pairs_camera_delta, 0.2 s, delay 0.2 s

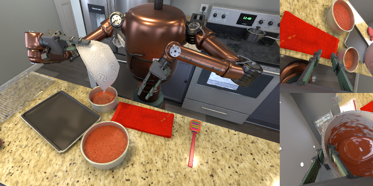R -225 -201 645, 96 15 -22, 9 61 79, 18. L 25 2 827, -50 80 33, -86 -49 -14, 37. Camera 712, 4 -72 -70

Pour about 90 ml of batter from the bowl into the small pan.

R: position x=-64 y=+28 z=-20 rotation rx=+9.1 ry=+11.6 rz=-14.1 grip=-17 | L: position x=+0 y=+0 z=+0
